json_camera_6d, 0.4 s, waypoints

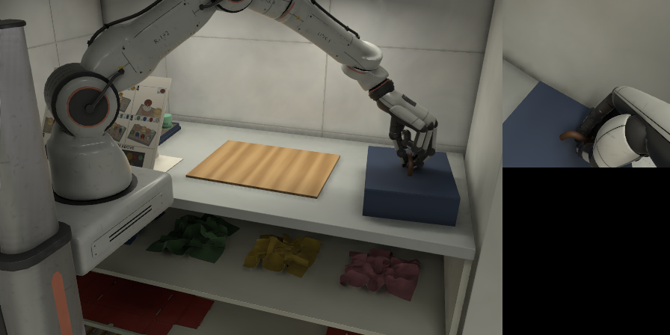R 411 -17 1257, 3 92 38, 92 12 -38, 0, tips 22 57 175, 33 73 177, 9 71 177, -14 58 86, -30 57 77. Base. Camera 580, 0 -92 -40
{"arm": {"position": [0.411, -0.017, 1.257], "rotation": [0.393, -0.366, 0.843, 0.919, 0.122, -0.375], "gripper": 0.000, "thumb": [0.022, 0.057, 0.175], "index": [0.033, 0.073, 0.177], "middle": [0.009, 0.071, 0.177], "ring": [-0.014, 0.058, 0.086], "little": [-0.030, 0.057, 0.077]}, "base": [0.000, 0.000, 0.000]}

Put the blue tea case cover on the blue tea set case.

{"arm": {"position": [0.411, -0.037, 1.249], "rotation": [0.393, -0.366, 0.843, 0.919, 0.120, -0.376], "gripper": 0.000, "thumb": [0.022, 0.068, 0.171], "index": [0.032, 0.068, 0.175], "middle": [0.008, 0.066, 0.174], "ring": [-0.014, 0.059, 0.081], "little": [-0.031, 0.059, 0.072]}, "base": [0.000, 0.000, 0.000]}
